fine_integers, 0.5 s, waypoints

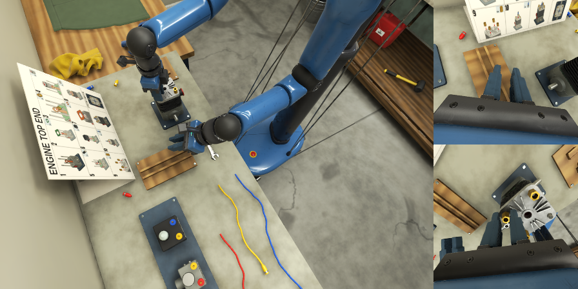R 554 185 173, 0 0 -100, -16 -99 0, 19. L 512 354 127, 76 -10 -64, -14 -99 0, 20. Base. Camera 418 678 853, -6 -39 -92, -100 8 3
55443,18480,17306,-31302,2472,78,1912,51158,35437,12742,27904,-1879,12967,2029,0,0,0

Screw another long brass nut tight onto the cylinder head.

55391,18478,17288,-31293,2504,77,712,51152,35430,12747,27882,-1884,12990,2029,4,-10,-2
